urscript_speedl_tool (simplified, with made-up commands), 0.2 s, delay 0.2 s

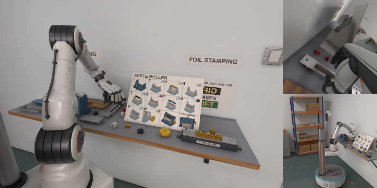R -172 414 943, 3 100 -1, 95 -3 -30, 27, tips 23 33 154, 23 100 157, 9 61 105, -14 57 94, -30 55 85. Base. Camera 452, 1 33 95, 100 -2 0

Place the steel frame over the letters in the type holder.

speedl(in_tool([0.001, -0.006, 0.050, 0.04, 0.01, 0.00]), a=5)
rq_move(205)
set_thumb([0.000, 0.000, 0.000])
set_index([0.000, 0.000, 0.000])
set_middle([0.000, 0.000, 0.000])
set_ring([0.000, 0.000, 0.000])
set_little([0.000, 0.000, 0.000])
set_base([0.000, 0.000, 0.00])
